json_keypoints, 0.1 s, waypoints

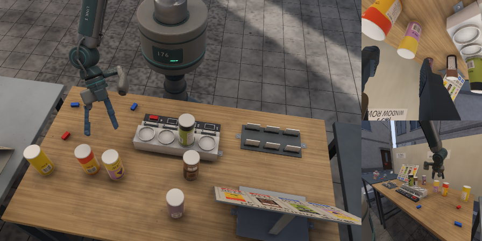R 679 -92 196, 54 39 -74, -58 82 2, 78. Base. Camera 1201 236 1017, -57 -10 -81, -16 99 -1
{"arm": {"points": [613.9, -138.8, 284.9, 707.0, -131.7, 194.9, 650.4, -51.4, 196.3]}, "base": [0.0, 0.0, 0.000]}

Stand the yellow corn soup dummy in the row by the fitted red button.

{"arm": {"points": [632.1, -196.5, 267.7, 724.3, -191.6, 176.6, 668.4, -110.7, 177.4]}, "base": [0.3, -0.7, 0.000]}
